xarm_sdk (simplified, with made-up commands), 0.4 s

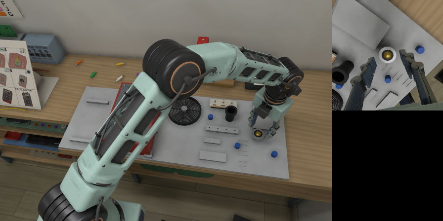R 436 -445 78, 0 0 -100, -65 -76 0, 58. Base. Camera -47 -259 862, 55 17 -82, 17 -98 -9
arm.set_servo_cartesian([435.8, -445.4, 77.9, -179.9, 0.2, -40.9])
arm.set_gripper_position(356)
base.move(0.0, 0.0, 0.0)

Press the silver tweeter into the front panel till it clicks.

arm.set_servo_cartesian([436.2, -445.2, 72.4, -180.0, 0.0, -40.9])
base.move(0.1, 0.1, 0.0)
